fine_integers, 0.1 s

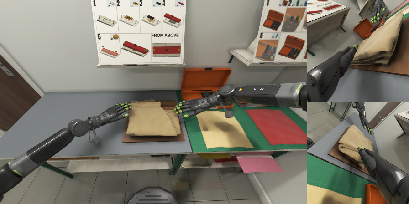R 500 -223 73, 8 9 -99, 12 99 10, 29, tips 55 104 74, 27 143 97, 5 153 102, -18 145 97, -40 123 85. L 499 193 37, 38 -32 -87, -59 64 -49, 29, tips 55 -104 74, 27 -143 97, 4 -154 102, -17 -145 98, -40 -123 86. Base. Head 0 41. Camera 106 0 581, 71 0 -70, 0 -100 0
49956,-22293,7260,1930,30543,1527,2948,5541,10382,7399,2705,14336,9714,452,15324,10166,-1764,14507,9741,-4018,12267,8522,49890,19309,3708,-10483,26191,-6609,2927,5518,-10427,7413,2698,-14340,9685,445,-15367,10202,-1712,-14484,9753,-3992,-12253,8559,0,0,0,-13,7207

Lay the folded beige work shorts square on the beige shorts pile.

49032,-22522,6146,849,30637,1168,2930,5609,10431,7414,2711,14348,9700,440,15300,10158,-1804,14535,9760,-4026,12277,8510,50154,19029,3880,-10677,26292,-6403,2927,5520,-10468,7431,2692,-14297,9641,445,-15327,10149,-1708,-14404,9749,-4010,-12231,8566,-1,23,2,5,7213
